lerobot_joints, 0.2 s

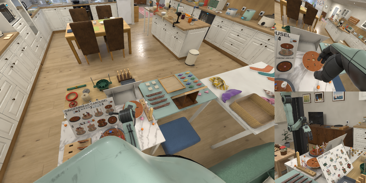R joints -71 -3 124 -14 -85 31, 252 433 295, -7 12 -99, 77 64 3, 42, tips 20 26 148, 31 87 149, 8 87 150, -14 49 80. Torso joints 842. Base. Head 54 50. Camera 75 62 1038, 38 52 -77, 81 -59 0
{"j1.pos": -71.3, "j2.pos": -2.7, "j3.pos": 124.4, "j4.pos": -13.6, "j5.pos": -84.6, "j6.pos": 30.9, "grip.pos": 36, "thumb_x.pos": 19.6, "thumb_y.pos": 25.9, "thumb_z.pos": 148.3, "index_x.pos": 31.1, "index_y.pos": 86.6, "index_z.pos": 149.5, "middle_x.pos": 8.1, "middle_y.pos": 86.6, "middle_z.pos": 149.6, "ring_x.pos": -13.6, "ring_y.pos": 48.6, "ring_z.pos": 79.6, "t1.pos": 842.4, "forward.pos": 0.0, "left.pos": 0.0, "turn_left.pos": 0.0, "pan.pos": 53.7, "tilt.pos": 50.0}

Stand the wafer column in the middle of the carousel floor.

{"j1.pos": -61.2, "j2.pos": -3.0, "j3.pos": 123.2, "j4.pos": -2.0, "j5.pos": -79.9, "j6.pos": 19.0, "grip.pos": 36, "thumb_x.pos": 19.7, "thumb_y.pos": 25.8, "thumb_z.pos": 148.2, "index_x.pos": 31.1, "index_y.pos": 86.0, "index_z.pos": 149.5, "middle_x.pos": 8.1, "middle_y.pos": 86.7, "middle_z.pos": 149.6, "ring_x.pos": -13.6, "ring_y.pos": 48.8, "ring_z.pos": 79.0, "t1.pos": 842.4, "forward.pos": 0.0, "left.pos": -0.2, "turn_left.pos": 0.0, "pan.pos": 53.7, "tilt.pos": 50.0}
